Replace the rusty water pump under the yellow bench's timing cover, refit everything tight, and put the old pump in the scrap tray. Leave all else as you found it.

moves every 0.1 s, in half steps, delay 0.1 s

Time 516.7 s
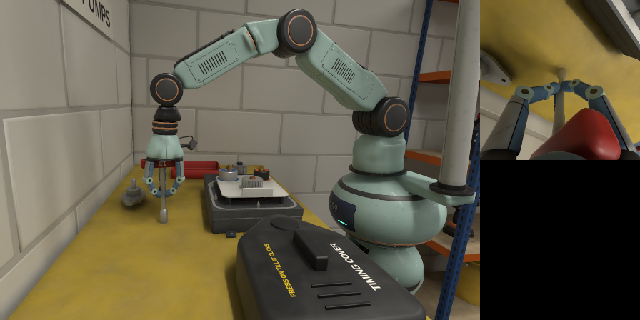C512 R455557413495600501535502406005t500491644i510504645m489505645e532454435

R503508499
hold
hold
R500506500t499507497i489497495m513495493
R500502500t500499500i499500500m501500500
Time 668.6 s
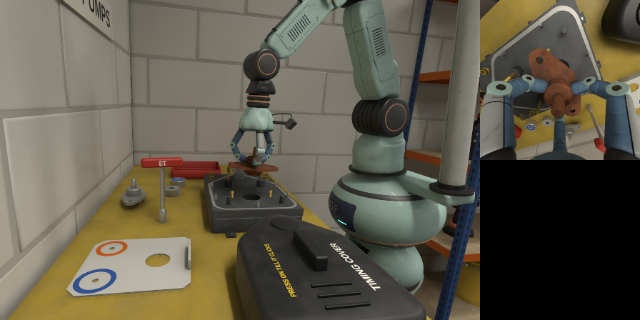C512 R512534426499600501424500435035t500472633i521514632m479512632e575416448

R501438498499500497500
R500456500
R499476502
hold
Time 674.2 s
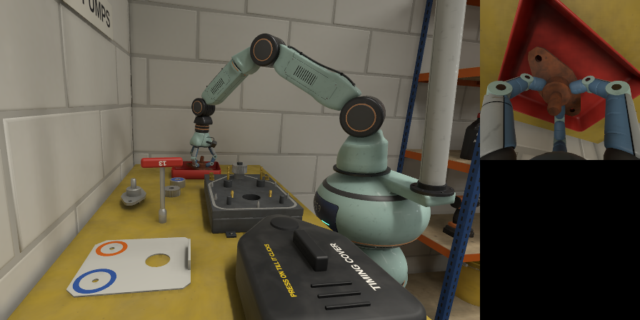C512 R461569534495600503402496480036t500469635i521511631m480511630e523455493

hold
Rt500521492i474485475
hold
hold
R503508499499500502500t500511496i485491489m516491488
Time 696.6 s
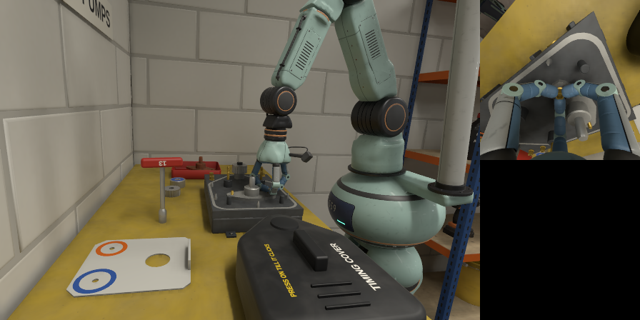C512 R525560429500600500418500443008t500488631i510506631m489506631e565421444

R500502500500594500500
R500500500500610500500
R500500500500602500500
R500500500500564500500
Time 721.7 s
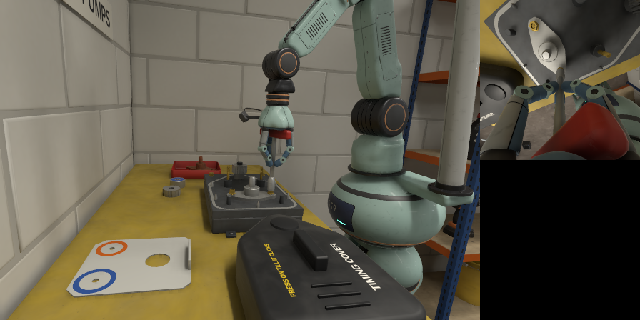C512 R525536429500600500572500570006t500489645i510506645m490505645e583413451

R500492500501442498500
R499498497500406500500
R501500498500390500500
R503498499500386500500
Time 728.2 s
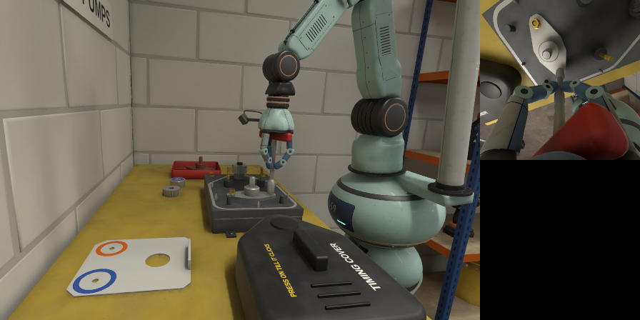C512 R525539429500600500579500562006t500489646i510505645m490505645e582414451

R500484500500474500500
R502484501500474500500
R500490500500444500500
R499496497500406500500
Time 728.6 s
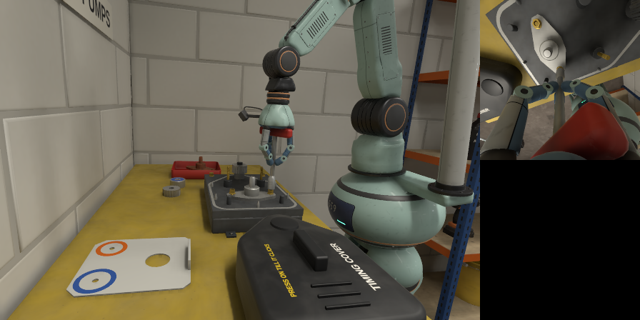C512 R526536429500600500564500577006t500489646i510505645m490505645e584413452

R501500498500390500500
R502500501500388500500
R502498501500388500500
R500498500500386500500
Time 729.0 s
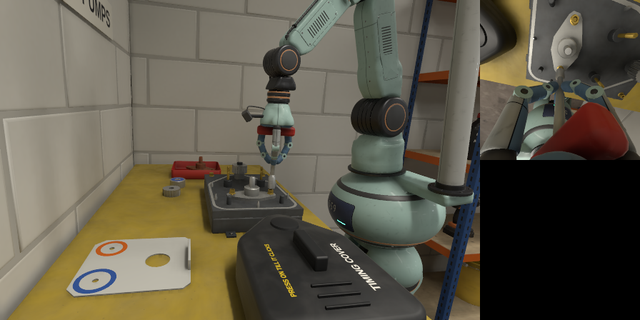C512 R526536429500600500487500599006t500489646i510505645m490505645e584413452

R500500500500386500500
R500500500500386500500
R502498501500386500500
R501498503500386500500
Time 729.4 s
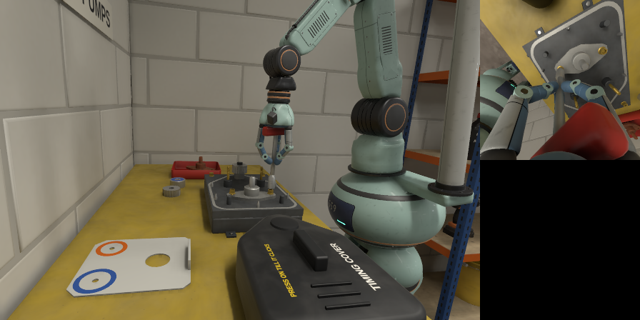C512 R526536429500600500416500555006t500489646i510505645m490505645e584413452

R499500502500386500500
R499500502500388500500
R500498500500386500500
R500498500500386500500
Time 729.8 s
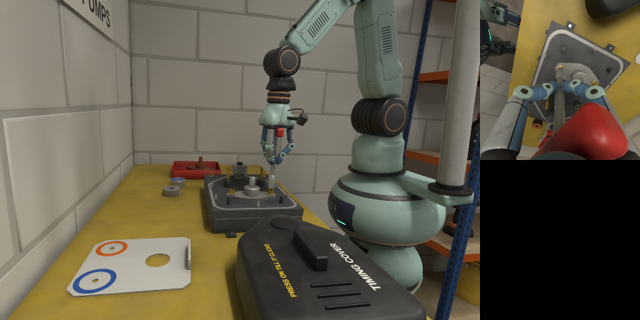C512 R526536429500600500404500472006t500489646i510505645m490505645e584413452

R499498502500386500500
R499500502503388499500
R498500499502386501500
R498498499500386500500
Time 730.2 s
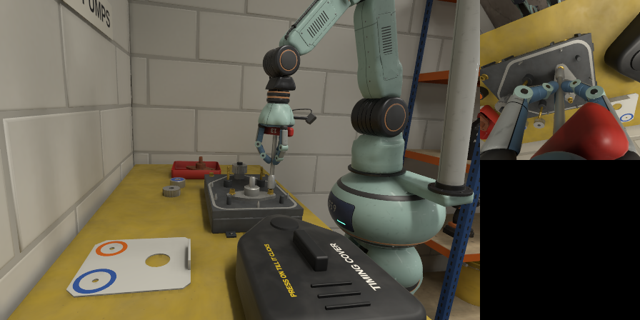C512 R526536429500600501449501414006t500489646i510505645m490505645e584413452

R500498500500386500500
R500500500500386500500
R500500500500388500500
R498498499500386500500
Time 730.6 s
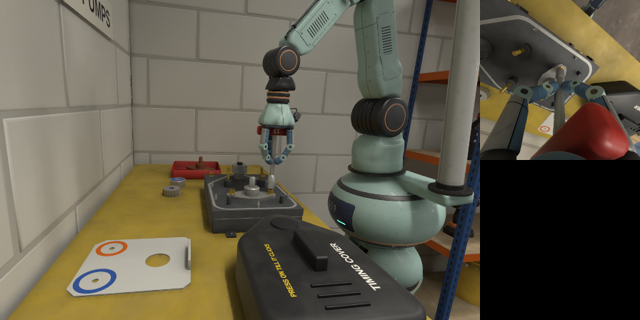C512 R525536429500600500542500409006t500489646i510505645m490505645e584413452

R498498499500384500500
R501500498500394500500
R500500500502434501500
R500498500502478501500
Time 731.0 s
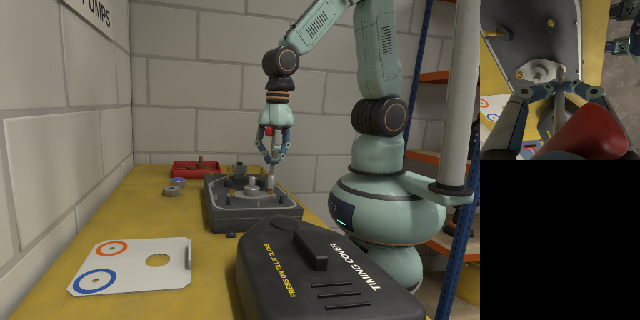C512 R525536429500600500595500467006t500489646i510505645m490505645e584413451

hold
hold
R500502500498500499500
R501506498
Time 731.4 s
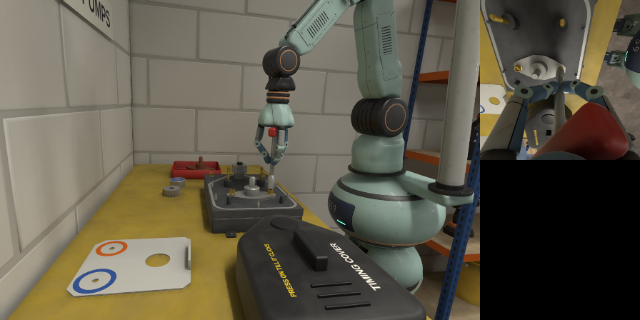C512 R525536429500600501596500471006t500489646i510505645m490505645e583413451

R501508498
R500506500
R500506500
R500506500
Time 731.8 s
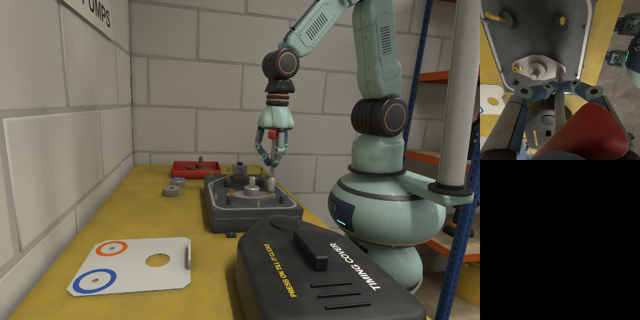C512 R525538429500600500596500471006t500489646i510505645m490505645e582414451

R500504500
hold
hold
hold
R500500500500546500500
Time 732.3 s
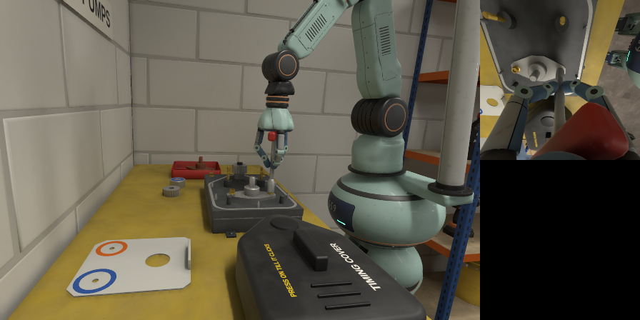C512 R525539429500600500596500471006t500489646i510505645m490505645e582414451

R500500500500592500500
R502500501500608500500
R502500501500608500500
R500500500500610500500
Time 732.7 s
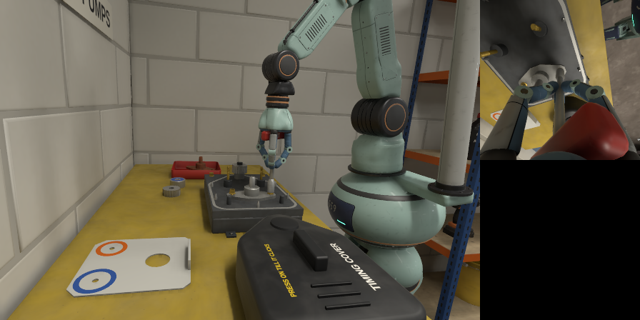C512 R525539429500600500559500419006t500489646i510505645m490505645e582414451

R500500500500608500500
R500500500500608500500
R500500500500610500500
R500500500500610500500
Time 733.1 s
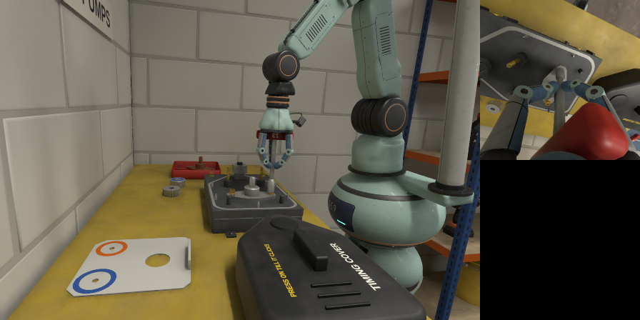C512 R525539429500600500481501402006t500489646i510505645m490505645e582414451

R500500500500610500500
R500500500500610500500
R500500500500608500500
R500500500500608500500
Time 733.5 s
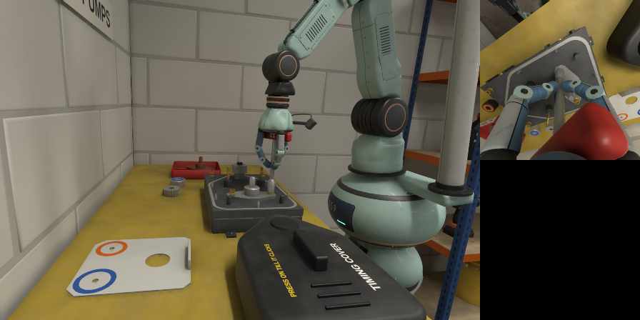C512 R526539429501600501414501448006t500489646i510505645m490505645e582414451

R500500500500612500500
R500500500500610500500
R500500500500610500500
R500500500500608500500
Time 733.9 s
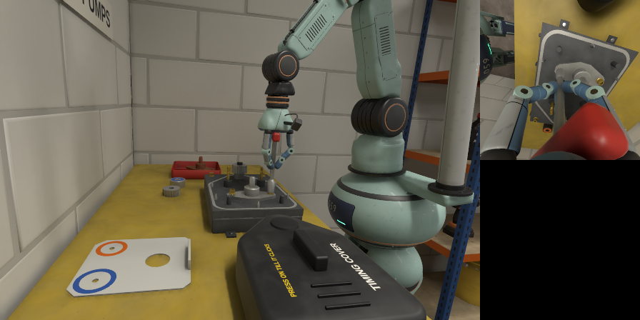C512 R525539429501600500402501519006t500489646i510505645m490505645e581414451

R500500500500610500500
R500500500500610500500
R500500500500610500500m521488484
R500500500500610500500
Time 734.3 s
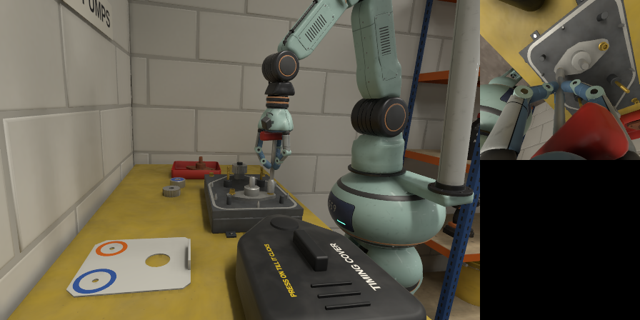C512 R525539429501600500447500585006t500489646i510505645m490505645e581414451

R500500500500610500500
R500500500501610498500
R500500500501608498500
R500500500500610500500
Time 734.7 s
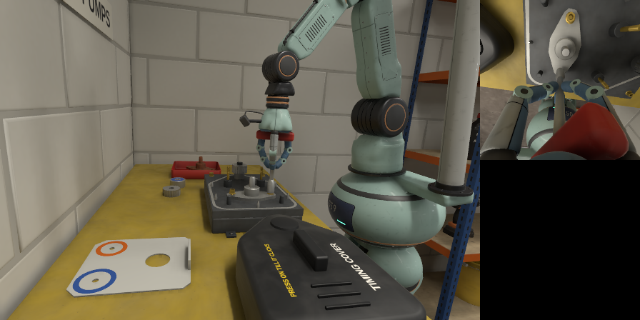C512 R525539429501600500537500593006t500489646i510505645m490505645e581414451

R502498501502600501500
R502492501500544500500
R500486500500488500500
R500484500501474498500
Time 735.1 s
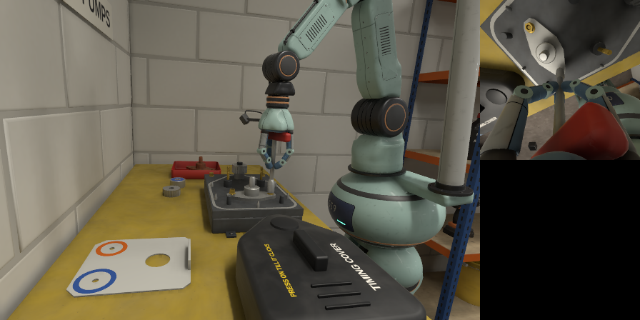C512 R525538429500600500577500564006t500489646i510505645m490505645e583414451

R500484500501474498500
R500490500500442500500
R500496500500406500500
R502500501500392500500
